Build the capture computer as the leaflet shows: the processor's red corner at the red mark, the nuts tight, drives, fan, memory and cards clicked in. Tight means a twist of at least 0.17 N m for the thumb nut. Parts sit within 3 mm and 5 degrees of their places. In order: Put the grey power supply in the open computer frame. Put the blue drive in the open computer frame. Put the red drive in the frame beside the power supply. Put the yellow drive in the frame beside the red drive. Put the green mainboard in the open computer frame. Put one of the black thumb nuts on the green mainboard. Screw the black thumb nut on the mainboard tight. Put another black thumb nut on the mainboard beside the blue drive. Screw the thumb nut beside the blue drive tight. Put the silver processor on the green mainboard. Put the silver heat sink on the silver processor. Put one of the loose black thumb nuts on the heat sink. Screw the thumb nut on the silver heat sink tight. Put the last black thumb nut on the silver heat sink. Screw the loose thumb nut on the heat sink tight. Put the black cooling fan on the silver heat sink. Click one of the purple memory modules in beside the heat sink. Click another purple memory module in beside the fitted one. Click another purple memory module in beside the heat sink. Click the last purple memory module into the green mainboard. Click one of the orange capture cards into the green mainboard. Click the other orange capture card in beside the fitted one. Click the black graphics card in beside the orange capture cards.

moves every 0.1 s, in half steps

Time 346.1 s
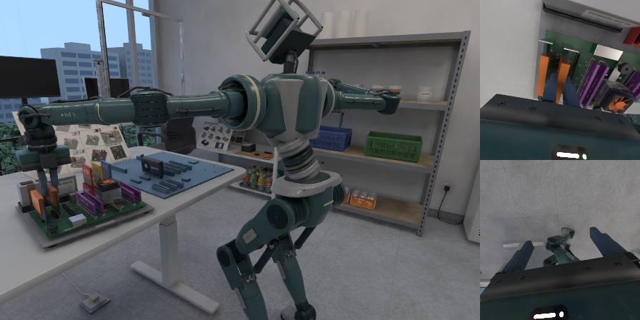C516 R620558616500600500592500460110e662520555 L371581428500600500567500575012e446518422

L500510500
L500510500
L500510502
L500510500
L500510500
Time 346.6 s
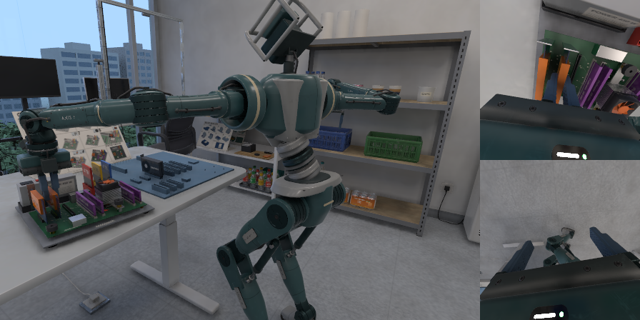C516 R620558616500600500592500460110e662520555 L371583428500600500567500575012e445518422

L500508500
L500510502
L500514500
L500518500
L500520500
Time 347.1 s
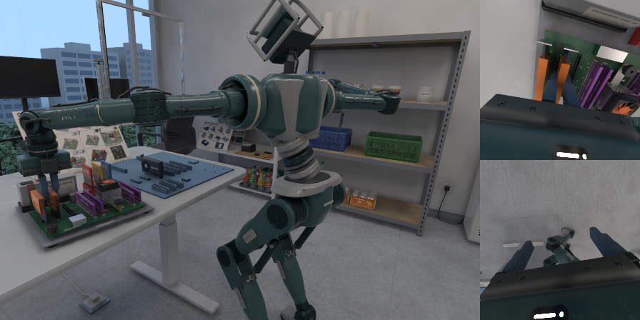C516 R620559616500600500592500460110e662520555 L371584428500600500566500575012e445518422

hold
L500516500
L500512500
L500508500
L500504500
L500502500
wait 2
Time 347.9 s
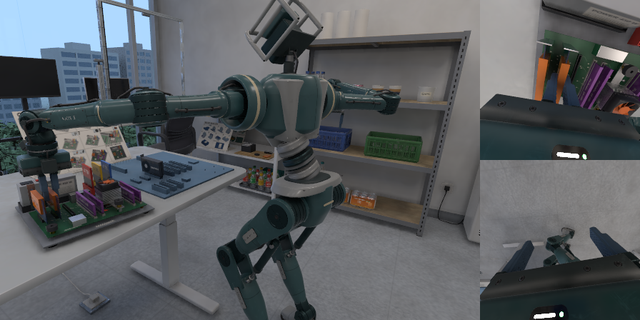C516 R620559616500600500592500460110e662520555 L371584428500600500567500575012e445518422

L500500500500500500510
L500500500500500500509
hold
L500494500
L500470502
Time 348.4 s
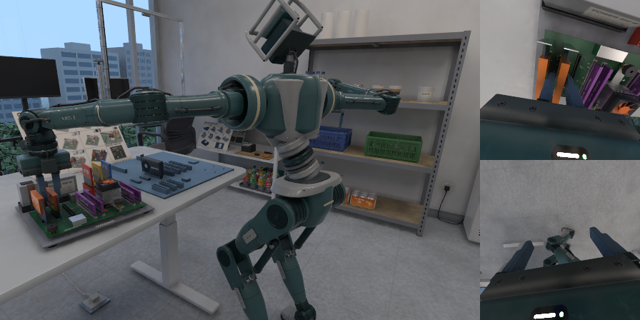C516 R620558616500600500592500460110e662520555 L371583428500600500567500575021e445518422

L500446502
L504438507
L508444518
L516460539e508506492
L524478563500498500500e511508490
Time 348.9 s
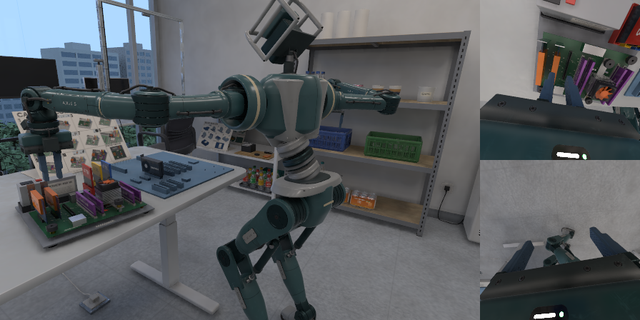C516 R620558616500600500592500460110e662521556 L372570431499600500566500575021e447518420

Re498502500 L536492591e510504492
L546500610500496498500e505500495
Re500492498 L550504619502494499500e498500501
L550504621500494498500
L549504625500496498500
